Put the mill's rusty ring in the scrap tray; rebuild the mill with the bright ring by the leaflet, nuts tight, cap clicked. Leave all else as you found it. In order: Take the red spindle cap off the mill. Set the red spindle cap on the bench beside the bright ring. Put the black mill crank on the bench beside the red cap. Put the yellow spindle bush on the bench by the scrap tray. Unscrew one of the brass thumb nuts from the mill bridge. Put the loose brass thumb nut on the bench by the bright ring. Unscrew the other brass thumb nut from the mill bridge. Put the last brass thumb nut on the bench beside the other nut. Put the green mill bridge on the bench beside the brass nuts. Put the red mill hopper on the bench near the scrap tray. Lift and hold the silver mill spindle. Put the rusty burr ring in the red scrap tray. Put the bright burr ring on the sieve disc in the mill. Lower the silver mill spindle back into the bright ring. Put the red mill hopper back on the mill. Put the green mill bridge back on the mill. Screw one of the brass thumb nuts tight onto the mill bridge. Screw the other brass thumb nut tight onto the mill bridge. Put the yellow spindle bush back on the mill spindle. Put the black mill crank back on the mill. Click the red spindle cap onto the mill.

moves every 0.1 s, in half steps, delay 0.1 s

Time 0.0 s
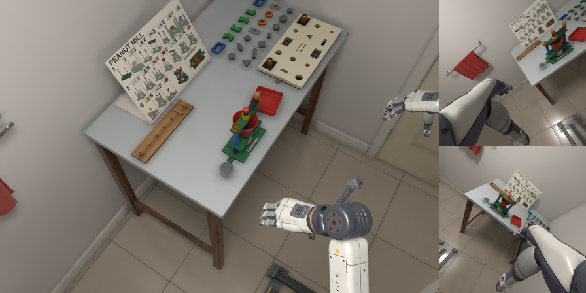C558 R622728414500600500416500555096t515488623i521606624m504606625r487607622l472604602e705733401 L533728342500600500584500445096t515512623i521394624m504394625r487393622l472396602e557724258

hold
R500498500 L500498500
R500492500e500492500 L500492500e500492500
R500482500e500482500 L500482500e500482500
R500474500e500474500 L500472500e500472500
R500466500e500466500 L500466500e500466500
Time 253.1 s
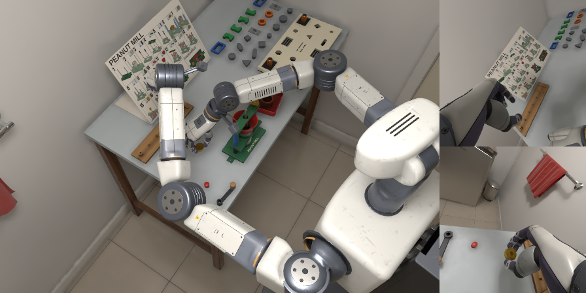C558 R473778431500600500410500457023t515529624i524566625m507567625r490543556l478542551e573719459 L449737453499600500544500410015t515475625i515432625m506457574r490460566l479460559e466721355

R541462517500460500500e526498512
R543466517498460500500e522498511
R545466518498462500500
R545466520500462500500
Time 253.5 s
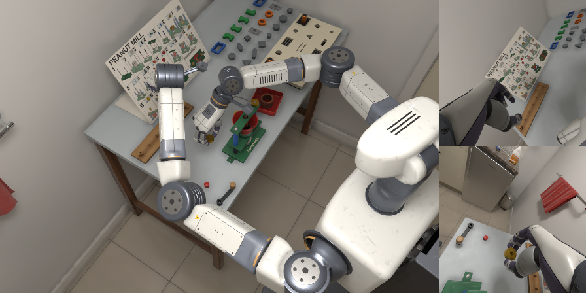C558 R481770434500600500425500433023t515529624i524566625m507567625r490543556l478542551e578719462 L449737453499600500544500410015t515475625i515432625m506457574r490460566l479460559e466720354

R547468520500460498500
R547474518500460498500
R549476518500462500500
R549482520500462500500
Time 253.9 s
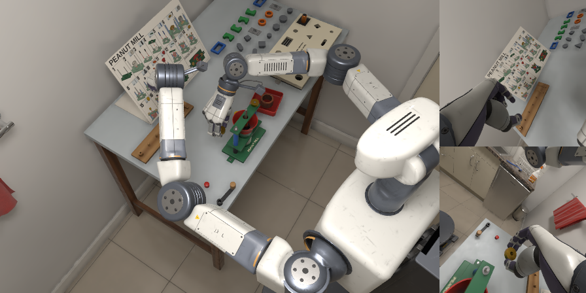C558 R491764438500600500447500415023t515529624i524566625m507567625r490543556l478542551e582718463 L449737453499600500544500410015t515475625i515432625m506457574r490460566l479460559e466720355

R551488521500462498500e517492506
R543502517500466498500
R526516512500476498500
R511522504500486498500
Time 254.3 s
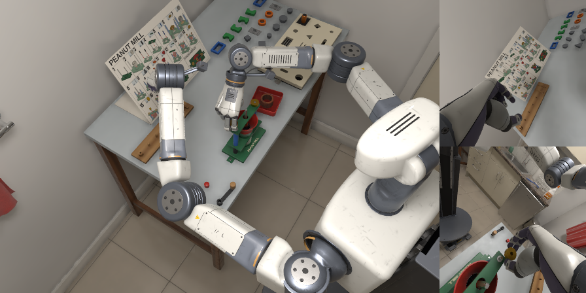C558 R501761442500600500471500404023t515529624i524566625m507567625r490543556l478542551e585717465 L449737453499600500544500410015t515475625i515432625m506457574r490460566l479460559e466721355

R504514501
hold
hold
hold
R500500502
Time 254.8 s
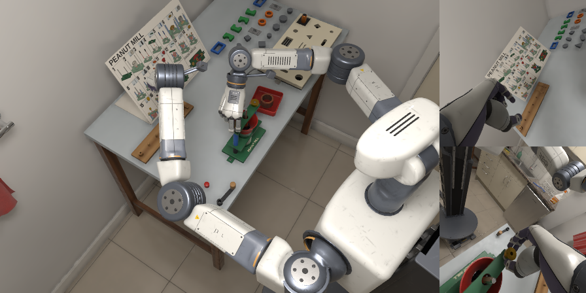C558 R503764443501600500477500403023t515529624i524566625m507567625r490543556l478542551e585719464 L449737453499600500544500410015t515475625i515432625m506457574r490460566l479460559e466720355

R498504502
R498508502
R500510502
R500510500
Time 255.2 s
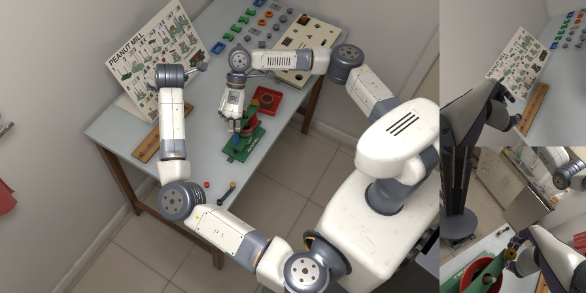C558 R503765443501600500477500403023t515529624i524566625m507567625r490543556l478542551e585719464 L449737453499600500544500410015t515475625i515432625m506457574r490460566l479460559e466720355

R500510500
R500510500
R500510500
R500508500
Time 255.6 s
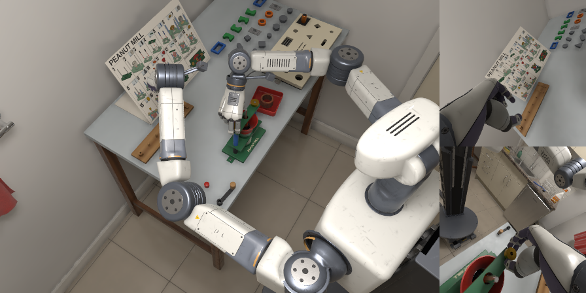C558 R503767444501600500477501403023t515529624i524566625m507567625r490543556l478542551e585720464 L449737453499600500544500410015t515475625i515432625m506457574r490460566l479460559e466720355

hold
hold
R500500500
hold
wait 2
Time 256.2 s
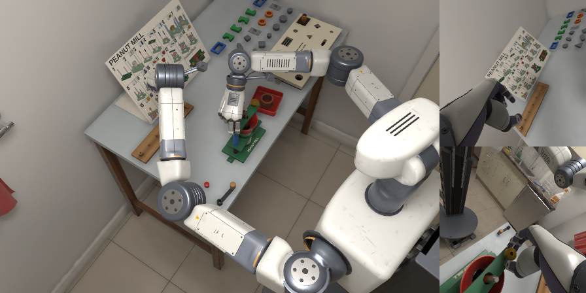C558 R503768444500600500477500403023t515528624i524566625m507566625r490543556l478542551e585720464 L449737453499600500544500410015t515475625i515432625m506457574r490460566l479460559e466721355

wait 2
R502500500500522500500t502524492i498488497m499488496l500500501
R502500500500546500500t503529489i498486495m499486494
R502500500500574500500t503530489i498485495m499486494
R500500500500594500500m500485494l501500500e576482520
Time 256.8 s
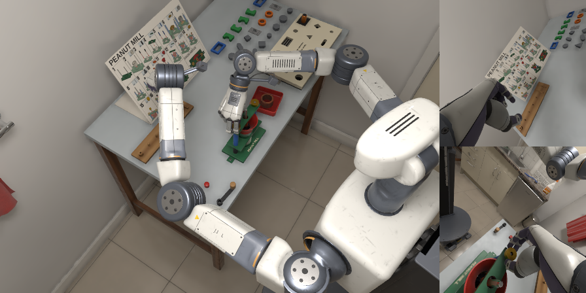C558 R503768443501600500457501410022t514529624i524565625m506566625r490543556l478542551e589721466 L449737453499600500544500410015t515475625i515432625m506457574r490460566l479460559e466720355

R500500500500600502500
R500500502500594502500
R500500502500588502500 L500500502
R500500500500584500500
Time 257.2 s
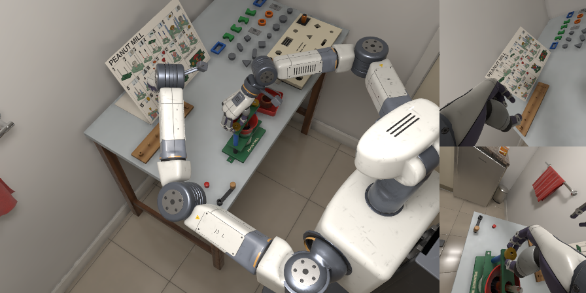C558 R503768443501600500409501458022t514529624i525565625m507566625r490543556l478542551e603716469 L449737453499600500544500410015t515475625i515432625m506457574r490460566l479460559e466721355

R500500502500580500500t506530488e508488502 Le500500498
R500502502500584500500
R500502502500588500500
R500502502500594500500
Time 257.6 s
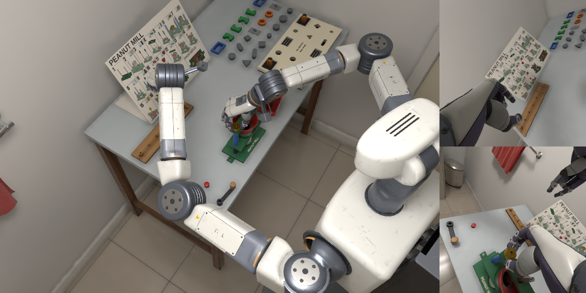C558 R503768443500600500401500515022t515529624i525565625m507566625r490543556l478542551e605713469 L449737453499600500544500410015t515475625i515432625m506457574r490460566l479460559e466720355

R500502502500602500500
R500502502500608500500e418502483
R500502502500608500500
R500502502500598500500t501516496i498492498m499493498e414500474
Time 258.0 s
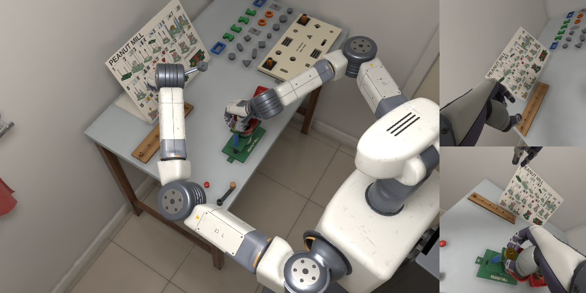C558 R503768443500600499436500577022t516529624i525565625m507566625r490543556l478542551e594714467 L449737453499600500544500410015t515475625i515432625m506457574r490460566l479460559e466720355

R500500502500576500500t500501500i500501500m500501500
R498502510500548498500t500498500i500502500m500502500
R498504520500524498500t500497500i500504500m501504500
R493504523t501494499i500507500m500507500r500499502l500499501
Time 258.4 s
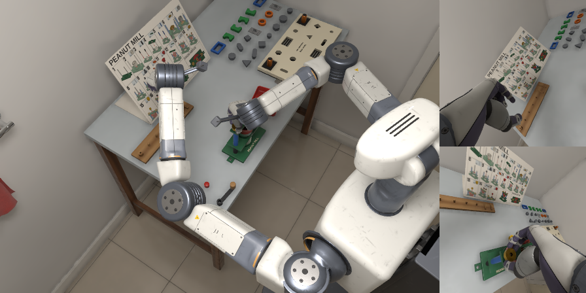C558 R502768444500600500478500598029t515524625i525567625m507567625r490543556l478542551e580715463 L449737453499600500544500410015t515475625i515432625m506457574r490460566l479460559e466720355

R486502519t501497499m500505500r500497503l501498505
R482504517i499503500r500498506l500499503
R483504521t502506499r500499504l501498503
R488502526t503510499r500500503l501498503
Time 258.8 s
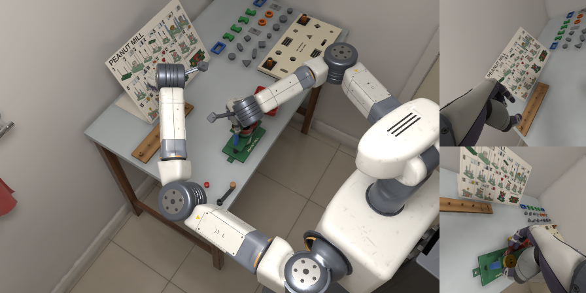C558 R500768447500600500480500598048t513511624i524573625m507573625r490540561l478540555e579715462 L450737453499600500544500410015t515475625i515432625m506457574r490460566l479460559e466720355

R495502532t503514499r500500502
R501502533t501518499r500500502l500500502
R510502531t497522499r500500502
R518504522t492523498r500500502l500500502
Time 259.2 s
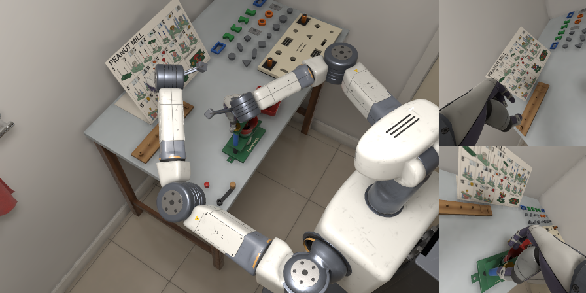C558 R499768451500600500480500598048t525510624i524573625m507573625r490540564l479539558e579715462 L449737452499600500544500410015t515475625i515432625m506457574r490460566l479460559e466720355

R524504511t490517498r500500502
R527504497t487507499l500500501
R520502482t489499500
R510502473t492494501
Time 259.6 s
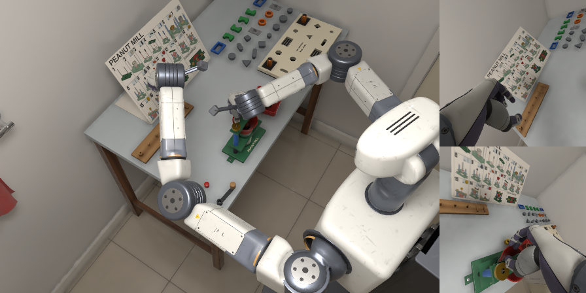C558 R503768453500600500481500598023t515535622i524573625m507573625r490540566l479539559e582715464 L450737453499600500544500410015t515475625i515432625m506457574r490460566l479460559e466720355

R502502472t496490502
R496502473t500486503
R489502475t503482504
R482502480t507481503e479496492
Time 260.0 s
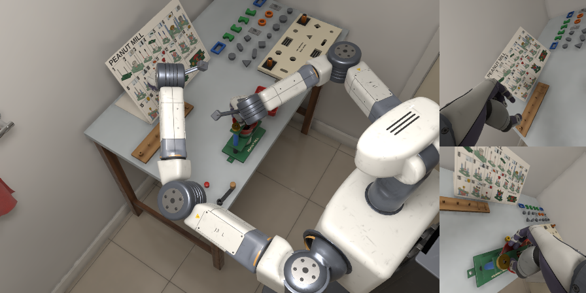C558 R504768449500600500481500598026t505532621i524573625m507573625r490540566l479539560e582716464 L450737453499600500544500410015t515475625i515432625m506457574r490460566l479460559e466720355

R477502491t511485503e481496492
R476502505t513492502e489494496
R480502518t511500501
R489500524t507505500
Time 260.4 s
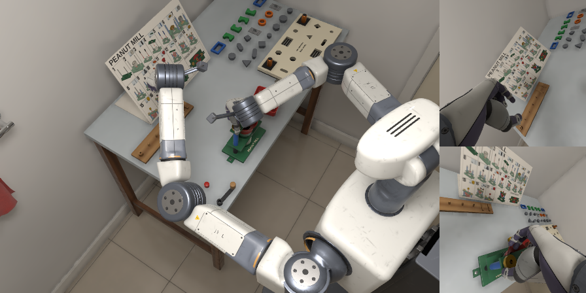C558 R500768447500600500480500598049t515509625i524573625m507573625r490540566l479539560e579715462 L449737453499600500544500410015t515475625i515432625m506457574r490460566l479460559e466720355

R498498528t504509499
R504498527t500513499
R509500524t496516499
R516500520t494518499
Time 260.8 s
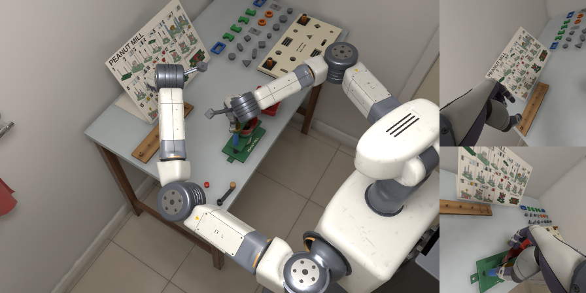C558 R499768451500600500480500598050t527508624i524573625m507573625r490540566l479539560e579715463 L449737452499600500544500410015t515475625i515432625m506457574r490460566l479460559e466720355

R524500513t492517499
R527502499t489512499
R525502487t485505500
R517502475t484497501
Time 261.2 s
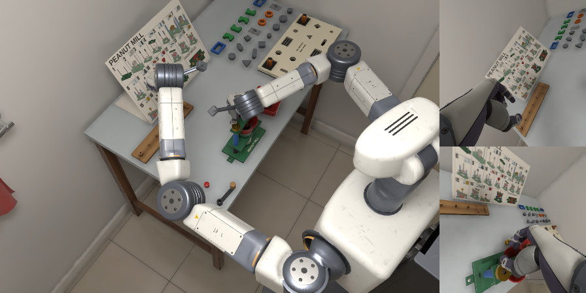C558 R502768453500600500481500598025t525533622i524573625m507573625r490540566l479539560e582715464 L449737453499600500544500410015t515475625i515432625m506457574r490460566l479460559e466720355

R507502469t484490501
R496504469t489484502
R489504473t495480503
R488504479t502480504
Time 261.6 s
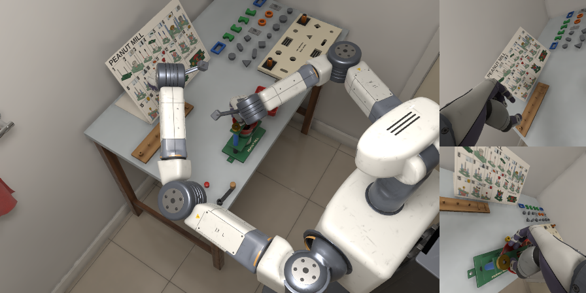C558 R504768449500600500481500598026t504533621i524573625m507573625r490540566l479539560e582716463 L450737453499600500544500410015t515475625i515432625m506457574r490460566l479460559e466720355

Rt507484503
Rt511491502
Rt510496501
Rt508500501
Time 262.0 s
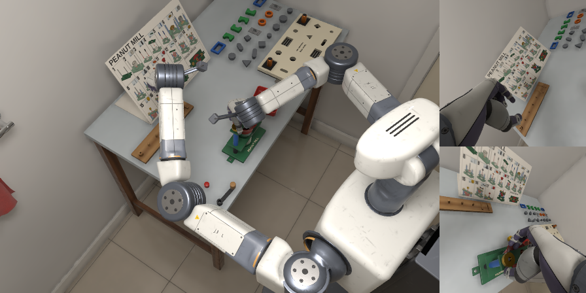C558 R502768446500600500480500598046t511513624i524573625m507573625r490540566l479539560e580716463 L449737453499600500544500410015t515475625i515432625m506457574r490460566l479460559e466720355

Rt503506500
Rt501508500
Rt501509499
R498500502t501509499
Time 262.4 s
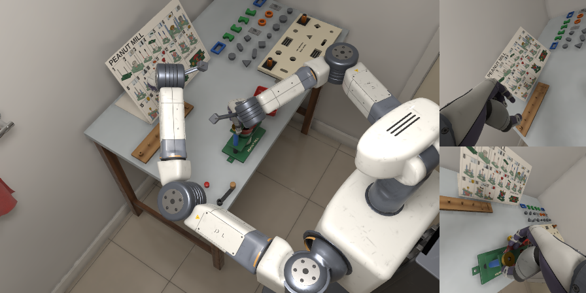C558 R502768446500600500480500598044t515514625i524573625m507573625r490540566l479539560e580716463 L449737453499600500544500410015t515475625i515432625m506457574r490460566l479460559e466720355

R493500505t501509499
R486500509t501510499
R484500517t501511499
R484500525t502513499
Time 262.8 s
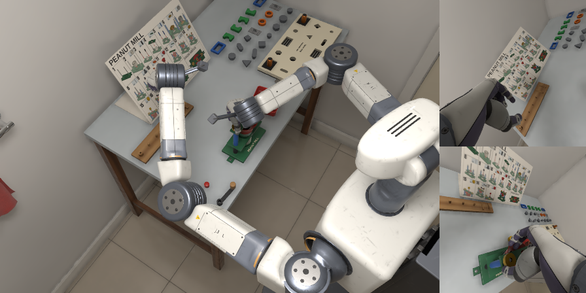C558 R501768446500600500479500598045t514514625i524573625m507573625r490540566l479539560e579716462 L450737453499600500544500410015t515475625i515432625m506457574r490460566l479460559e466720355

R491500533t502516498
R498502536t500519498
R509502535t496521497e517492508
R517502526t491519497
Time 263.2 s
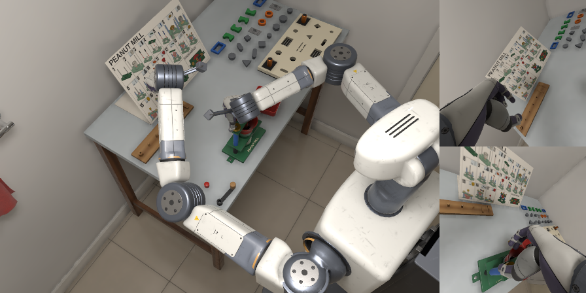C558 R498768450500600500480500598040t525519625i524573625m507573625r490540566l479539560e579716462 L449737452500600500544500410015t515475625i515432625m506457574r490460566l479460559e466720355

R524502513t489510498
R523500497t492500499
R515498485t495496500
R510500480t499490502
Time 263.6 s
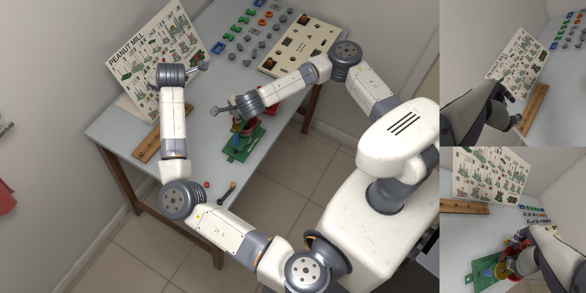C558 R503768453500600500480500598024t513534621i524573625m507573625r490540566l479539560e583715464 L450737453499600500544500410015t515475625i515432625m506457574r490460566l479460559e466720355

R505502477t501487503
R499504473t503483504
R492504470t504479504
R483504472t507477504
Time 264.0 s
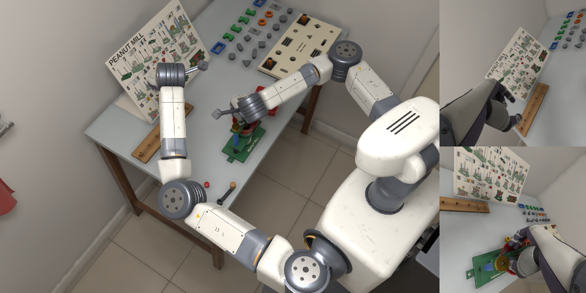C558 R504768450500600500480500598026t508533621i524573625m507573625r490540566l479539560e583715464 L450737454499600500544500410015t515475625i515432625m506457574r490460566l479460559e466720355

R475502481t511480503
R474502499t513490501
R483502515t507499500
R491502523t499507499
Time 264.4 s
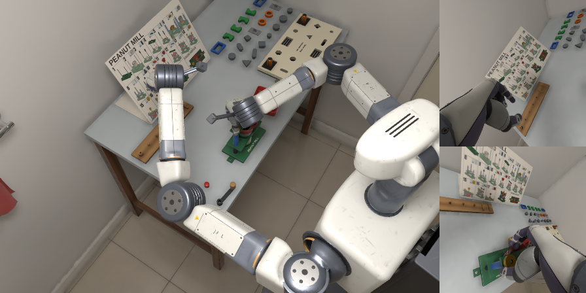C558 R500769447500600500479500598048t519510625i524573625m507573625r490540566l479539560e579716462 L449737453499600500544500410015t515475625i515432625m506457574r490460566l479460559e466720355

R497500524t496510499
R501498525t494514499
R506500528t493518499
R513500527t492522499e519494508
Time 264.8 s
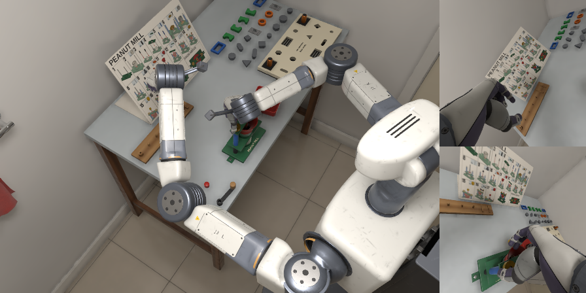C558 R499769450500600500479500598052t521506624i524573625m507573625r490540566l479539560e579716462 L449737452499600500544500410015t515475625i515432625m506457574r490460566l479460559e466720355

R522500523t490525498e519492508
R528502514t488525497e519492508
R531502500t483519497e519498508
R529502490t480511498
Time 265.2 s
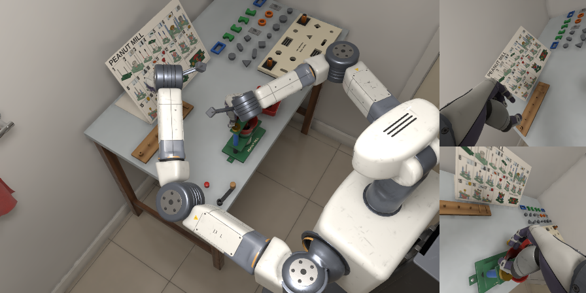C558 R500769452499600500481500598028t526531623i524573625m507573625r490540566l479539560e581715463 L448738453500600500544500410015t515475625i515432625m506457574r490460566l479460559e466721355

R517502475t485498499
R502502472t492492501
R491502476t496490502
R486502479500496500500t501489503i500498500m499498500
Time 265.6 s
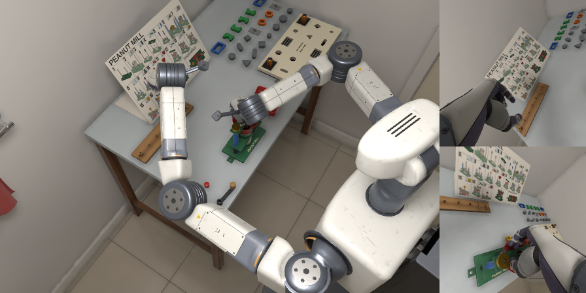C558 R504769448500600500480500598023t504535620i524573625m507573625r490540566l479539560e582715464 L450737453499600500544500410015t515475625i515432625m506457574r490460566l479460559e466721355

R493500476500484500500t505489503
R498496471500468500500t509490503
R500496480500456500500t513493503
R500498492500446500500t509497501e544492515
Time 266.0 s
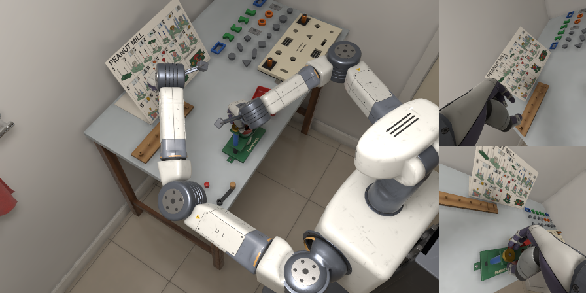C558 R503768443500600500465500594034t508523624i524571625m506571625r490540566l479539560e582715464 L449737453499600500544500410015t515475625i515432625m506457574r490460566l479460559e466721355

R502500502498424500500t505500500e571488523
R502500502498402500500t502502500
R502500500500394502500
R500498500500394502500e571490513
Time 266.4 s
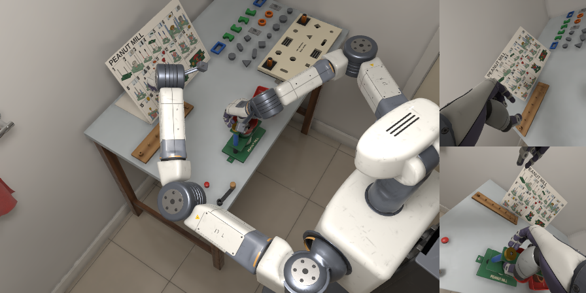C558 R503768443501600500419501559034t515522624i524571625m506571625r490540566l479539560e594714467 L449737453499600500544500410015t515475625i515432625m506457574r490460566l479460559e466721355

R500500500500402502500e551480509
R500498502500414502500
R500498502498420502500
R500500502498420500500
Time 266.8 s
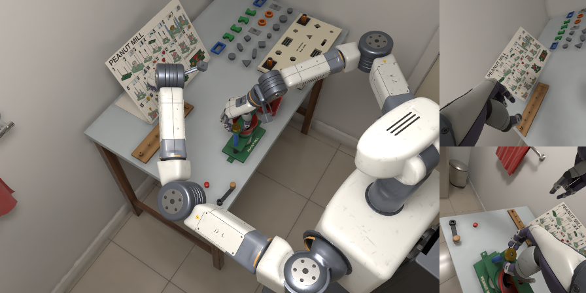C558 R503768443501600501400501496034t515522625i524571625m506571625r490540566l479539560e605711469 L449737453499600500544500410015t515475625i515432625m506457574r490460566l479460559e466720355

R498500502500420500500e484514499
R498500502500416500500
R500500500500410500500e457522493
R500500498500400500500
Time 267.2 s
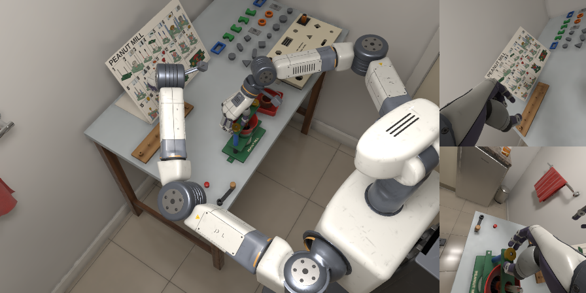C558 R503768443501600500419501442034t515522625i524571625m506571625r490540566l479539560e602714469 L449737453499600500544500410015t515475625i515432625m506457574r490460566l479460559e466721355

R498500500500394502500
R498502500500390500500e404516472
R500502500500388500500
R500500498500392500500t500507500i500494500m500494500e400494459
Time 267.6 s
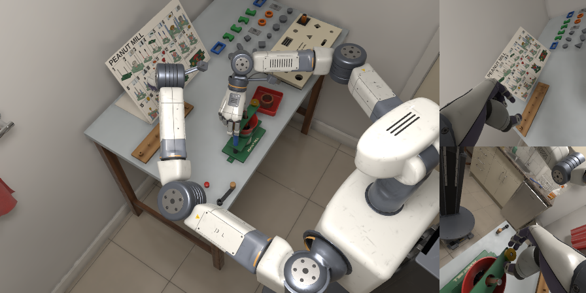C558 R503768443500600500481500402034t515522625i524571625m506571625r490540566l479539560e587719465 L449737453499600500544500410015t515475625i515432625m506457574r490460566l479460559e466720355

R500500498500414498500t500504499i500499500m500499500
R500498500502438498500t501514497i499495499m500495499r500501498l500501498
R500500500502466498500t502524492i499491497m500492496r500500497l501500497
Rt502530489i499487496m500488495r500500497l501501497
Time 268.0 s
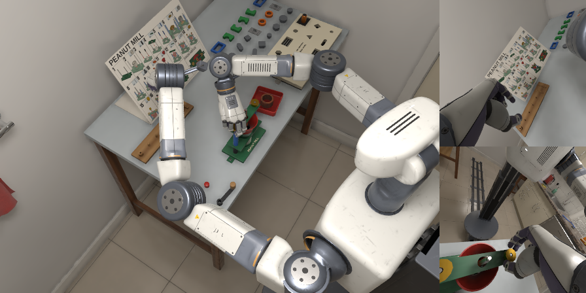C558 R503768443500600499536499407025t516526624i523566625m506567624r490540565l478539558e570718458 L449737453499600500544500410015t515475625i515432625m506457574r490460566l479460559e466720355

Rr500500497l501501497
Rt501529489i498489497m500488496r500500497
Rr500500497l500500498
R501498496502510500500r500500497l500500498
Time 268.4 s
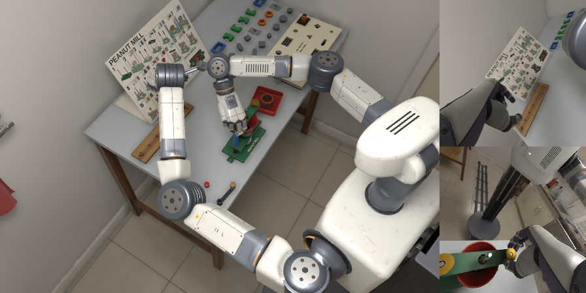C558 R503768443500600499538499407022t517528624i523565624m506565624r490540561l479540555e569718457 L449737453499600500544500410015t515475625i515432625m506457574r490460566l479460559e466720355

R500498498502524500500i499489497l500500498
R500500498502544500500r500501498l500501498e538496522
R500500498502562500500
R500500498502574500500
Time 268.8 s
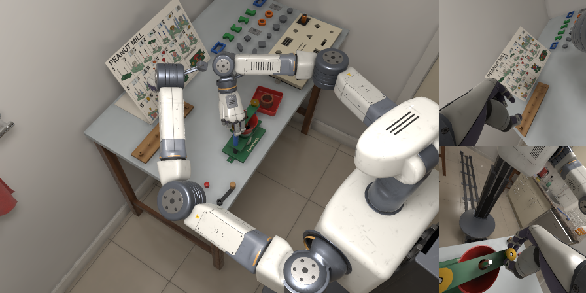C558 R503768443500600500517500401022t516528624i524565624m507566624r491541558l479541552e573718459 L449737453499600500544500410015t515475625i515432625m506457574r490460566l479460559e466720355

R500500498500576500500t502529489r499501499l500501499
R500500498500576500500e570496527
R500500498500576500500
R500500498500576500500t503529489r500501499
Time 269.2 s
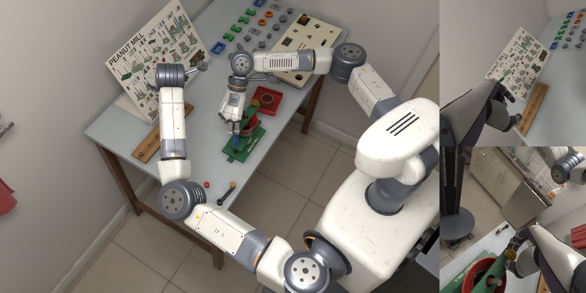C558 R503768443501600500464500407022t516528624i524564624m507566624r490542557l478542551e587719465 L449737453499600500544500410015t515475625i515432625m506457574r490460566l479460559e466720355

R500500500500576502500
R500500500500578502500
R500500500500576500500e547466510
R498500500500576500500t502521493i499494498m499491497r500501499
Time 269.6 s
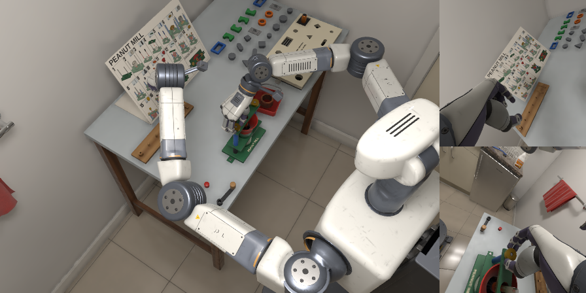C558 R503768443500600500420500439022t516528624i524564624m507566624r490542556l478542551e600716468 L449737453499600500544500410015t515475625i515432625m506457574r490460566l479460559e466721355

R498500500500576500500t502520494
R500500500500576500500m499492497
R500500500500576500500
R500500502500578498500
